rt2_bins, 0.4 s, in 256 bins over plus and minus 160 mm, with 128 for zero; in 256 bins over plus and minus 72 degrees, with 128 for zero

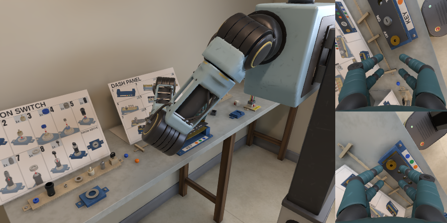R 446 -135 928, 4 5 -100, -75 66 0, 32, tips 19 -24 131, 19 24 131, -19 24 131, -19 -25 131. L 458 94 948, 25 -21 -94, -83 46 -32, 32, tips 19 24 131, 19 -24 132, -19 -24 131, -19 25 131. Base. Camera -182 717 1454, 63 -64 -44, -71 -71 1

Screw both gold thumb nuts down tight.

0 128 128 127 128 128 129 181 128 128 128 128 128 128 128 128 128 128 128 128 121 116 123 127 150 197 183 128 128 128 128 128 128 128 128 128 128 128 128 128 128 128
